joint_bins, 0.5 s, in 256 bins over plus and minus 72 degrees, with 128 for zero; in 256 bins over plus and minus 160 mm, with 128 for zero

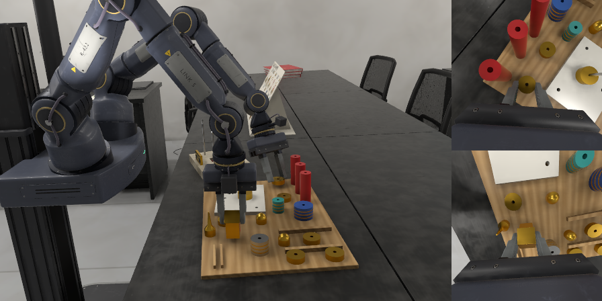R joints 9 39 -13 101 -19 36 89, 456 -337 62, 0 0 -100, 100 -6 0, 33. L joints -25 67 -16 79 32 25 110, 582 -44 37, 22 -38 -90, -86 -50 0, 34. Torso joints 504. Base. Camera 481 -1149 483, -4 95 -31, 100 2 -6

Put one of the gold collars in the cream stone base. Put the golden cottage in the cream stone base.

120 119 134 134 121 136 114 64 118 107 118 132 122 147 135 66 128 128 128 128
